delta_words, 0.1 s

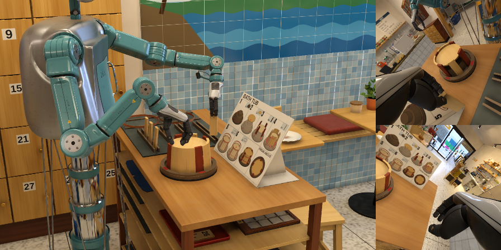R -44 601 1547, 0 100 0, 99 0 11, 19, tips 15 30 125, 21 64 126, 4 64 125. L 107 681 2097, 0 100 4, 3 -4 100, 6, tips 15 -36 125, 21 -57 125, 4 -57 125. Base. Camera 864, 0 33 94, 100 1 0

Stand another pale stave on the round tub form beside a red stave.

R right 0 open 1t500500500i500500500m500500500 L left 21 near 47 cw 17 tipleft 1 close 6t501485495i499510497m500505498 B500500500
